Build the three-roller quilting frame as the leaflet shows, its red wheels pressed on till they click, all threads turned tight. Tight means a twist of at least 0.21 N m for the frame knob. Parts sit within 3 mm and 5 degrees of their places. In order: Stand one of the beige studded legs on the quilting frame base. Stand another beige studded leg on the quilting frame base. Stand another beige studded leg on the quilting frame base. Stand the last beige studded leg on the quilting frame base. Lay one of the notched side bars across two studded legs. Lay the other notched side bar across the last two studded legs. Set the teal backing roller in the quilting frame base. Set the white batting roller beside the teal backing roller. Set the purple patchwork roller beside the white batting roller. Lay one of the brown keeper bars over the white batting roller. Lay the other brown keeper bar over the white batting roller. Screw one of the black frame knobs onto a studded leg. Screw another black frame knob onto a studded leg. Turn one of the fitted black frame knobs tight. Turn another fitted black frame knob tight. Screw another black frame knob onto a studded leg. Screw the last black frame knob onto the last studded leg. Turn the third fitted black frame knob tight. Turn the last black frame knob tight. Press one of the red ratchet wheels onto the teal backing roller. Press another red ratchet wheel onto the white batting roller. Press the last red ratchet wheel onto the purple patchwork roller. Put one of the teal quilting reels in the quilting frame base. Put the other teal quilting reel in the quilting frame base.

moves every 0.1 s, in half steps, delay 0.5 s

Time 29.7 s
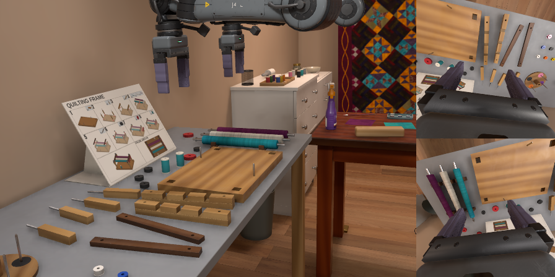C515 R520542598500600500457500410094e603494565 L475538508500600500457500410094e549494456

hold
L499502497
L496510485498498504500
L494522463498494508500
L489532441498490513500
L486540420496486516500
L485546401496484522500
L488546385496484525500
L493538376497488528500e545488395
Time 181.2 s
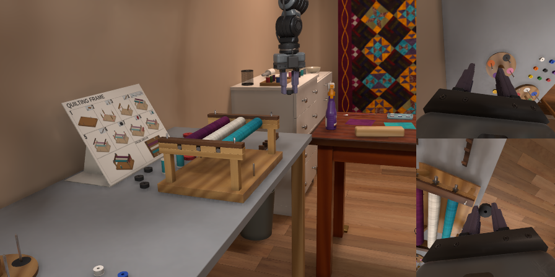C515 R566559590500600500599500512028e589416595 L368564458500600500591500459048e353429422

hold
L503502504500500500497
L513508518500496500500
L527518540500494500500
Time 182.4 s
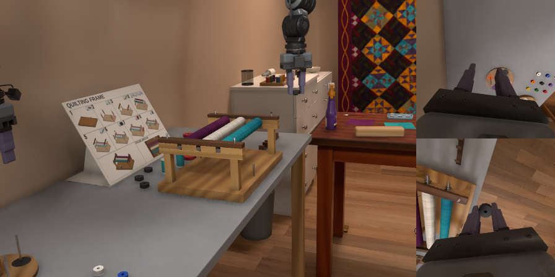C515 R570559587500600500600500507028e593416591 L375570477500600500592500462045e352444430

L558536580500488500500
L557536582500488500500
L558536580500486500500
L558536580500486500500
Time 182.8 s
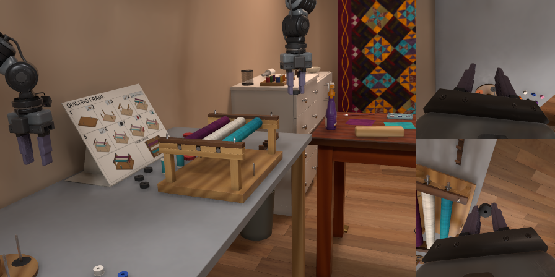C515 R570559587500600500600500507028e593416591 L389579495500600500596500471045e359465437

L558536580500486500500
L557536582500486500500
L558536580500488500500e561540571
L558536580500488500500e563534571
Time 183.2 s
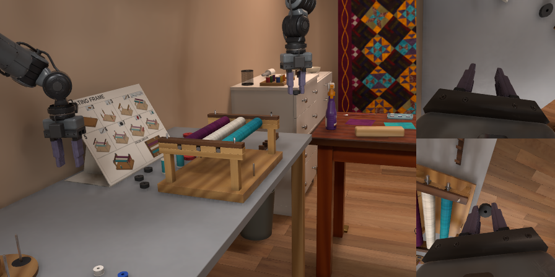C515 R570559587500600500600500507028e593416591 L402587513500600500598500481045e369483450

L558536580502486501500
L556534581502486501500
L550530570500488500500
L542526559500490500500
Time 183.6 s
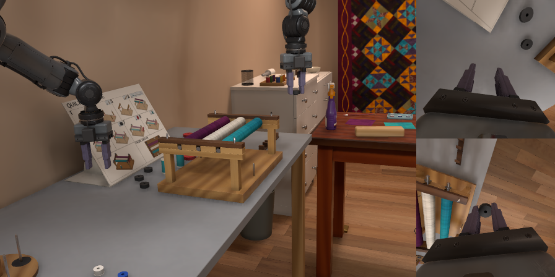C515 R570559587500600500600500507028e593416591 L416595530501600500600499492045e382495465

L529518541
L518512527502496501500
L510506512
hold
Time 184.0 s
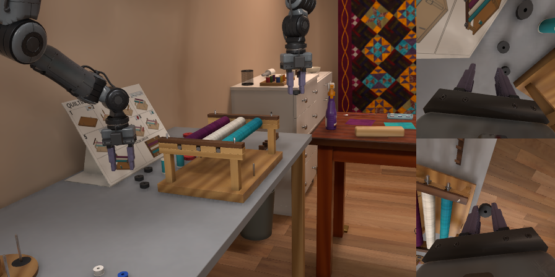C515 R570559587500600500600500507028e593416591 L429604548500600500600500502045e396501482

hold
hold
L498518499
L498536499
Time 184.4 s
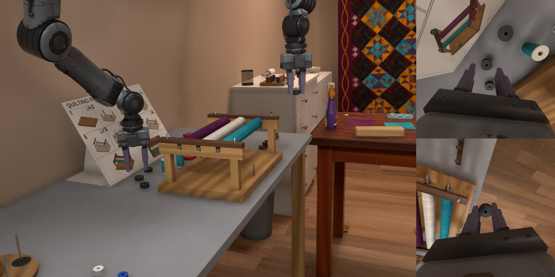C515 R570559587500600500600500507028e593416591 L436608558500600500600500508045e404501494

L500536500
L502528501
L500516500
hold
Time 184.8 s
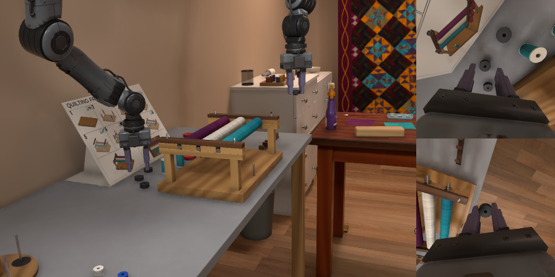C515 R570559587500600500600500507028e593416591 L437608558500600500600500508045e405501494

hold
hold
L500500500500500500460
L500500500500500500460
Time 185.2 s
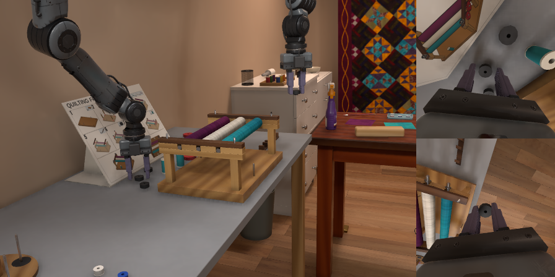C515 R570559587500600500600500507028e593416591 L437616558500600500600500508045e408501499

L500500500500500500460
hold
L500500500500500500467
hold
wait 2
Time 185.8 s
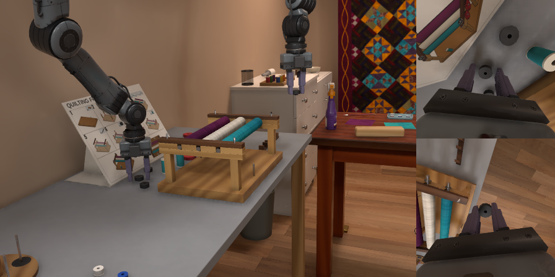C515 R570559587500600500600500507028e593416591 L437616558500600500600500508045e408501499

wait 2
L503478499
L508452497498498499500
L516430490498490499500e486510446
L529416487500480500500e499514435
L537410480499474502500e510512436
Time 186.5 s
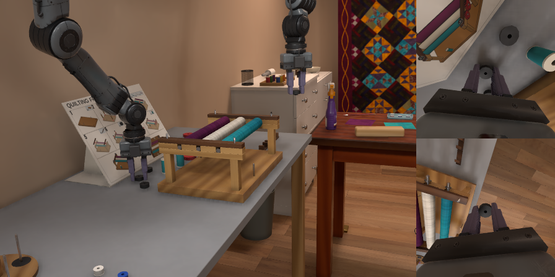C515 R570559587500600500600500507028e593416591 L437616558500600500600500508029e408501499

L541410480499474502500e523512440
L544412479500474500500
L547412477500474500500
L551418474499472502500
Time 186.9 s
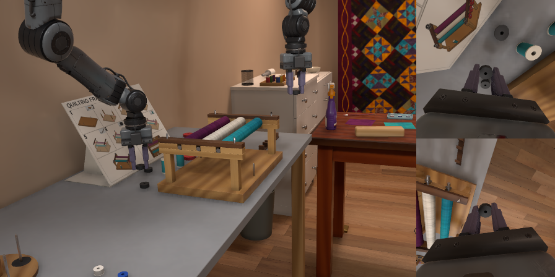C515 R570559587500600500600500507028e593416591 L440604557501600500599499514029e405502492

L560426469497472501500
L570436463498470499500
L577446458500468500500
L581464453500468500500
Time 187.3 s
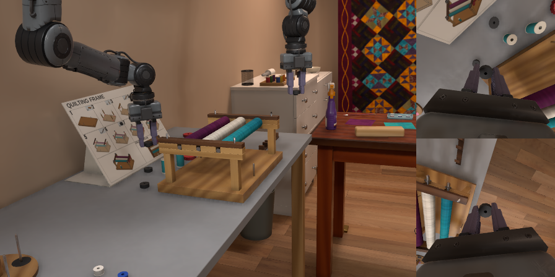C515 R570559587500600500600500507028e593416591 L449584552500600501594499533029e409504478

L587480452500468500500
L588490450500472500500
L588496448498474499500
L587498447498474499500
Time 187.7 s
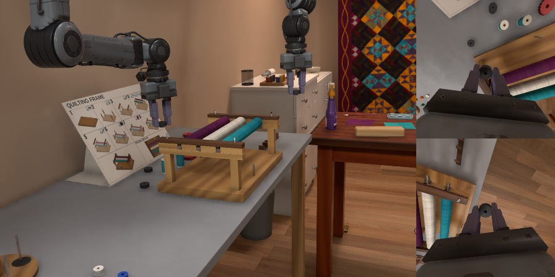C515 R570559587500600500600500507028e593416591 L462568544500600500585500553029e418505469

L587498447500474500500
L585498446500474500500
L583496445499474497500
L574496450501478498500
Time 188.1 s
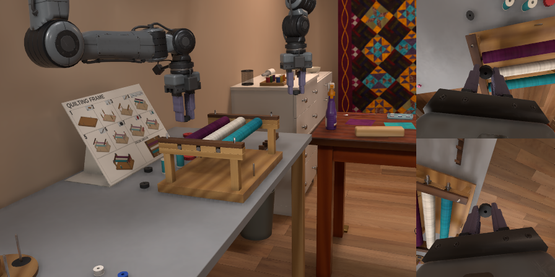C515 R570559587500600500600500507028e593416591 L481564533500600501570500571029e418505469

L561498459500482500500
L540504473498488499500
L524510483498492499500
L508512493
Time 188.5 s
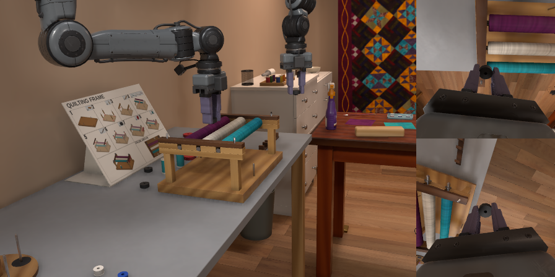C515 R570559587500600500600500507028e593416591 L500564520499600500554500584029e422505474

L503508499
hold
hold
hold
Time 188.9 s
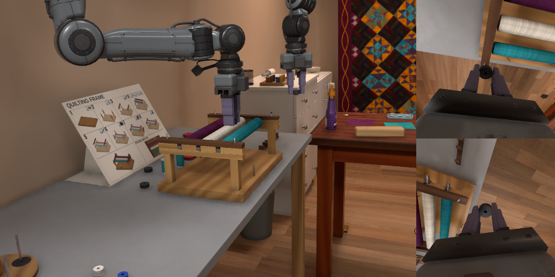C515 R570559587500600500600500507028e593416591 L511564512500600500544500590029e428505477

L500504500
L500508500
L499510502
L499510502
L500512500
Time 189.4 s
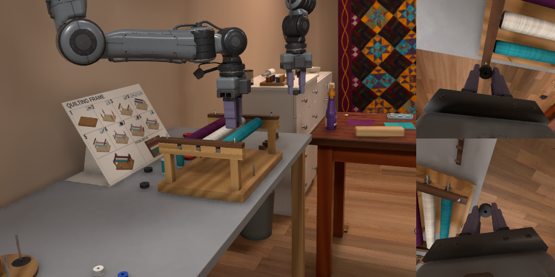C515 R570559587500600500600500507028e593416591 L512566511500600500543500590029e429505477

L500512500
L500510500
L502510501
L502512501
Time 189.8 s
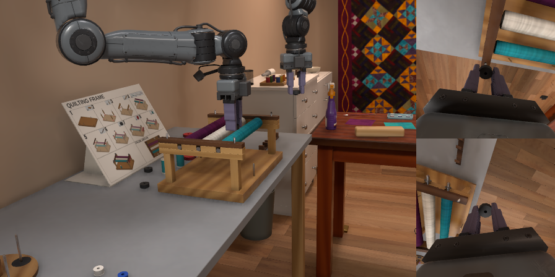C515 R570559587500600500600500507028e593416591 L512567512500600500543500590029e429505477

L500510500
L500510500
L500512500
L500512500
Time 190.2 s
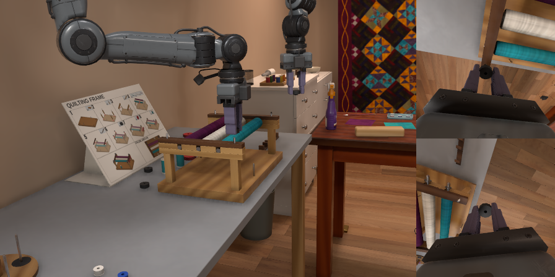C515 R570559587500600500600500507028e593416591 L512570512500600500543500590029e429505478

L500510500
L500510500
L500508500
hold
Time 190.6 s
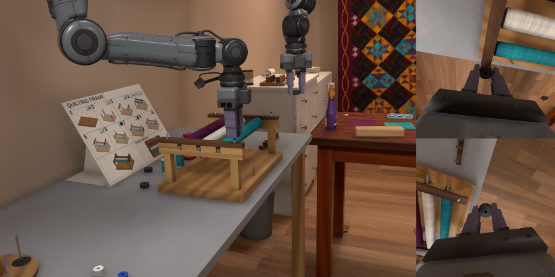C515 R570559587500600500600500507028e593416591 L512573512500600500543500590029e429505478

hold
R484504501500512500500
R466506501500524500500
R458508499500528500500
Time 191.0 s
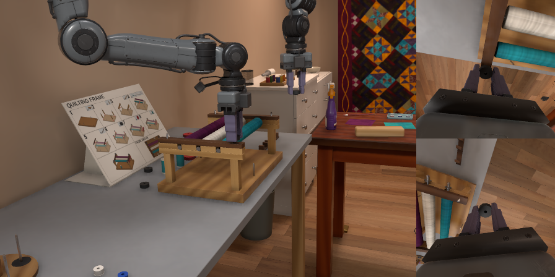C515 R570559587500600500600500507028e593416591 L512575512500600500543500590029e430505479

R457508501500530500500
R457508501500530500500
R457508501500530500500
R455510500500530500500
R456512503500528500500
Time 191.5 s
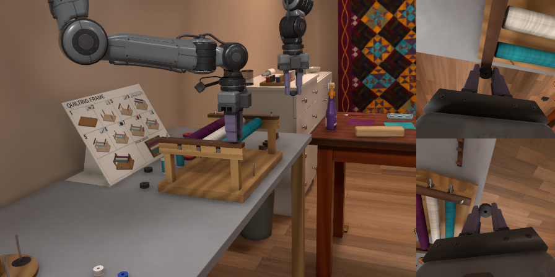C515 R566560587500600500600500498028e593418591 L512575512500600500543500590029e430505479

R466514501498522499500
R482516500500516500500
R493512501500508500500
R498506499
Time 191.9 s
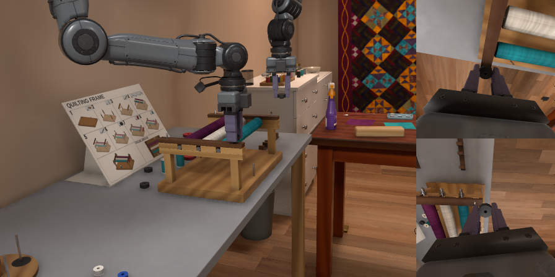C515 R557561588500600500597500475028e593424591 L512575512500600500543500590029e430505479

R499502502
R500502500
hold
hold
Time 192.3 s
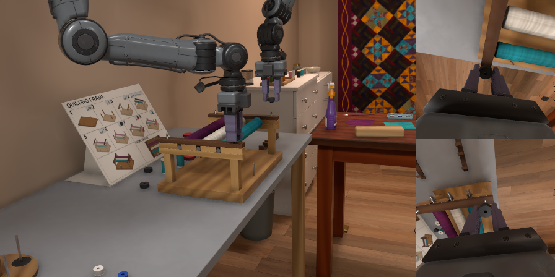C515 R549565588500600500591500459028e592431591 L512575512500600500543500590029e430505479

hold
R501504498
R501510498
R500512500
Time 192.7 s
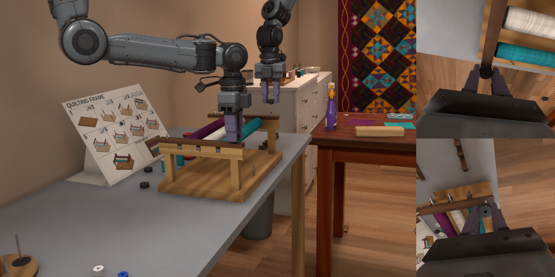C515 R549566588500600499591500458028e592433591 L512575512500600500543500590029e430505479

R500510500
R500510500
R500512500
R500512500
R500510500
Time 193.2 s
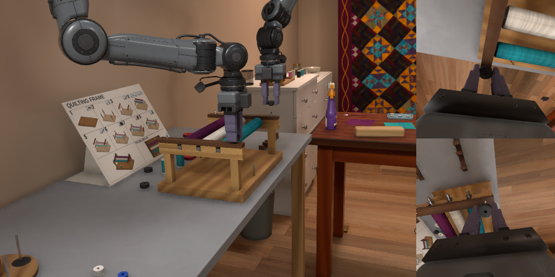C515 R549567588500600499591500458028e592434591 L512575512500600500543500590029e430505479

R500510500
R500510500
R500512500
R500512500
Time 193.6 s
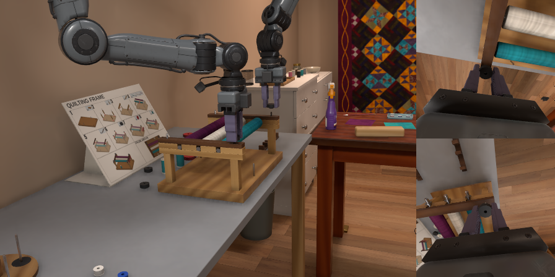C515 R549570588500600499591500458028e592436590 L512575512500600500543500590029e430505479

R500510500
R500510500
R500510500
R500506500
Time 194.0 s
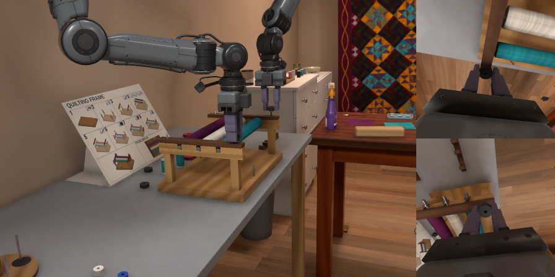C515 R549572588500600500591500458028e591438590 L512575512500600500543500590029e430505479

hold
R500500500 L500500500
hold
hold
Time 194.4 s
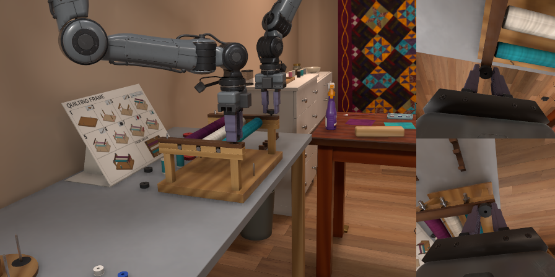C515 R549574588500600499591500458028e591440590 L512575512500600500543500590029e430505479

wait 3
R500500500500546500500 L500500500500542500500
R500500500500590500500 L500500500500586500500
R500500500500602500500 L500500500500598500500
R500500500500604500500 L500500500500598500500
R500500500500604500500 L502500501500600500500
R503500499500604500500 L502500501500600500500
R503500499500604500500 L500500500498598499500
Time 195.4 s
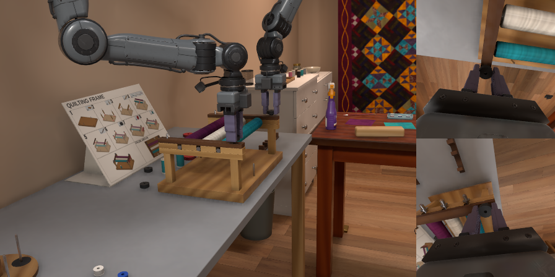C515 R549575588500600500584500445028e591441589 L512575512500600500554500584029e430505479

R501500498500604500500 L500498500498590499500
R501500498500604500500 L502498501500556500500
R501500498500604500500 L502498501500518500500
R501500498500604500500
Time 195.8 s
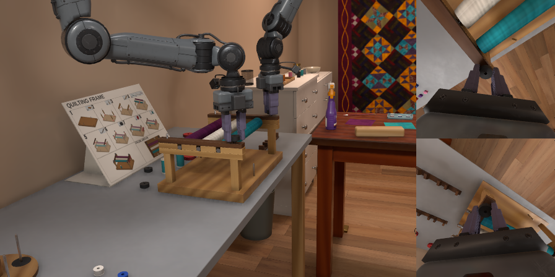C515 R549575588500600500520500402028e591441589 L512575512499600500597501523029e430504484

R500500500498604499500
R500500500499604502500
R500500500500606500500
R500500500500606500500
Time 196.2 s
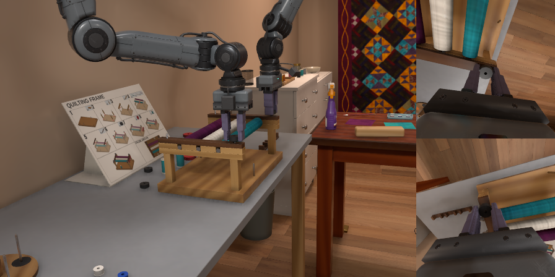C515 R549575588500600500443500418028e592441588 L512575512499600500592501461029e432503489

R500500500500596500500
R500500500500558500500
R500500500500520500500
hold
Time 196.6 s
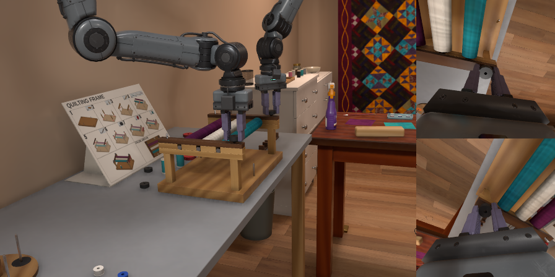C515 R549575588500600500401500484028e592442587 L512575512499600500592501461029e432503489

hold
R500500500500500500512 L500500500500500500510
hold
hold
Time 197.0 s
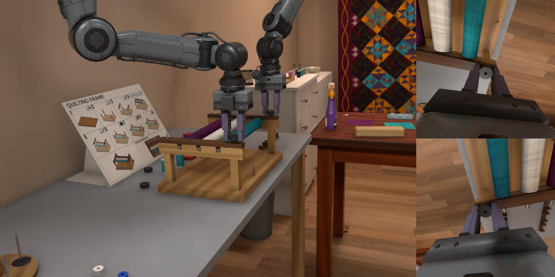C515 R549575588500600500412500547028e592442587 L512575512499600500592501461029e432503489

hold
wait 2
R500500500500478500500 L500500500500478500500
R500500500500438500500 L500500500500438500500
R500500500500412500500 L501500498500412500500
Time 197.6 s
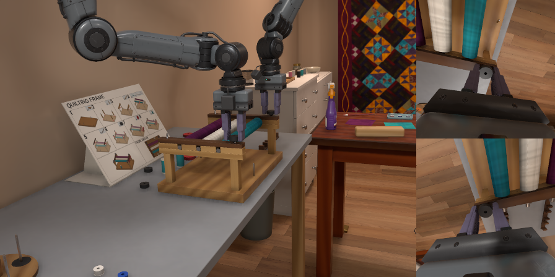C515 R549575588500600500413500548040e592442587 L512575512499600500592501461034e433503489

R501500498500404500500 L499500497500404500500
R502498501500402500500 L500500500500402500500
R500498500500402500500 L500500500500402500500
R500500500500402500500 L500500500502404501500
